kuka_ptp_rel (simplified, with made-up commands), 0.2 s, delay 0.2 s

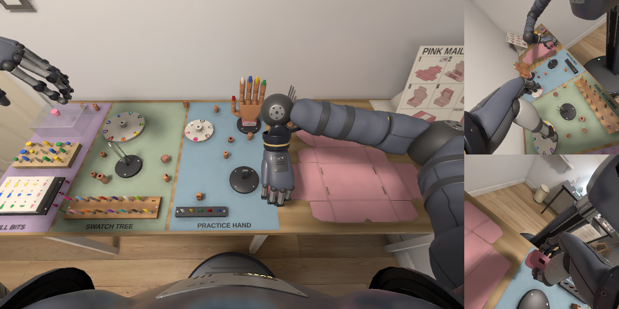R joints 70 34 -84 109 108 -103 -107, 336 -126 96, -1 -1 -100, -100 -9 1, 32, tips 16 22 124, 21 69 126, 4 70 125, -13 69 122, -27 66 109. L joints 63 71 -31 87 116 -109 -60, 439 409 324, 0 0 -100, -9 100 0, 96, tips 15 12 123, 21 -106 124, 4 -106 125, -13 -107 122, -28 -104 102. Torso joints 693. Base. Head 0 56. Camera 121 -1 590, 56 0 -83, 0 -100 0

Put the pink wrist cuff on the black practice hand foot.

R: PTP_REL {A1 1.92, A2 -6.10, A3 -0.54, A4 -9.34, A5 0.96, A6 -0.35, A7 -1.49}
R: GRIP(17.6)
L: PTP_REL {A1 -0.06, A2 0.07, A3 0.03, A4 0.40, A5 0.07, A6 0.17, A7 0.26}
